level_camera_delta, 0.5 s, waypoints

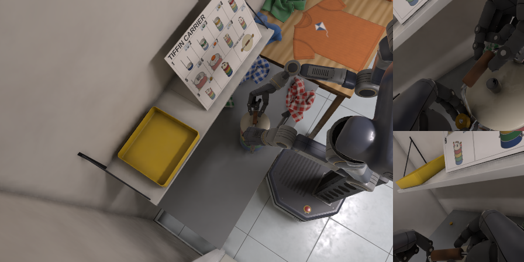R 101 1182 502, -22 44 -87, -97 0 24, 9, tips 15 29 125, 15 64 125, 6 43 74, -10 40 66, -21 39 60. L 91 1227 399, 0 100 0, 90 0 -44, 16, tips 15 -31 124, 24 -63 126, 7 -61 125, -10 -43 56, -22 -42 51. Base. Camera 1484, -12 93 34, 99 13 0

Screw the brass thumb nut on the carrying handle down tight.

R500500500500500500501t500501500i500500500m500500500r500500500l500500499 L500500500500500500510t500506500i500494500m500494500r500501501l501500500
